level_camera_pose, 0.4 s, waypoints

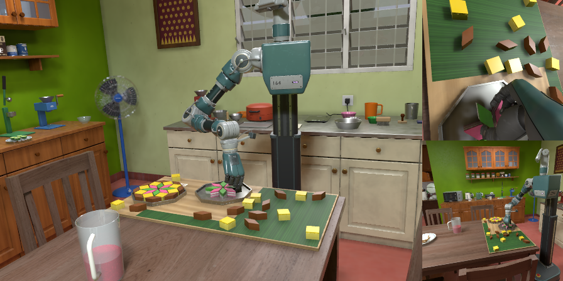R 62 496 1355, -15 89 43, 28 46 -84, 24, tips 15 20 125, 15 74 126, 6 43 72, -10 40 65, -21 39 58. Base. Camera 1302, -1 22 97, 100 6 0
R515624589485589543528546416024t500500500i500500500m500500500r500500500l500500500 B500500500

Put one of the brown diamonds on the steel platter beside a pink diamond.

R477620578497596527509527404029t500497500i500503500m500500502r500500501
